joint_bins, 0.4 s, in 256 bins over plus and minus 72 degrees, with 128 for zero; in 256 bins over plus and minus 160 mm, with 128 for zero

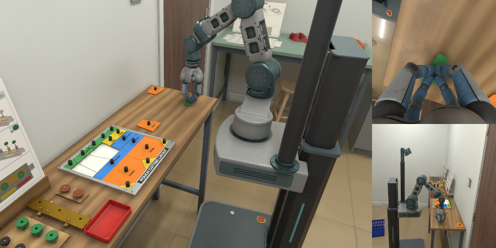R joints 93 -76 15 122 0 42 9, 360 -261 24, 0 0 -100, 90 -44 0, 9, tips 0 -13 158, 14 0 158, 0 15 158, -14 0 158. Torso joints 537. Base. Camera 66 929 634, 22 -82 -53, -96 -27 3

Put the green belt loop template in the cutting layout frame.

126 127 121 127 128 136 128 0 128 136 123 117 128 120 128 116 120 140 128 121 128 128 128 128
